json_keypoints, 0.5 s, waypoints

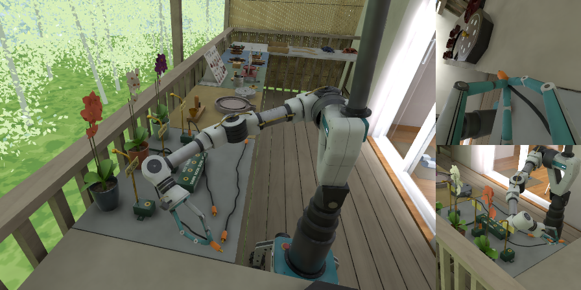R 425 308 68, -73 36 -58, 53 -25 -81, 2, tips 0 -7 198, 7 1 201, -8 1 201. Base. Camera 318 805 757, 15 -83 -54, -98 -20 4
{"arm": {"points": [512.7, 265.1, 138.1, 419.2, 310.6, 77.2, 430.9, 305.0, 59.2], "thumb": [0.0, -7.5, 198.0], "index": [7.3, 1.0, 201.0], "middle": [-7.6, 1.0, 201.2]}, "base": [0.0, 0.0, 0.000]}

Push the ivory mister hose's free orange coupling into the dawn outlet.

{"arm": {"points": [524.9, 183.7, 283.5, 474.9, 208.1, 176.6, 492.6, 199.0, 168.4], "thumb": [0.0, -3.5, 196.9], "index": [-7.7, -4.3, 194.9], "middle": [7.5, -4.2, 195.1]}, "base": [-0.1, -0.1, 0.000]}
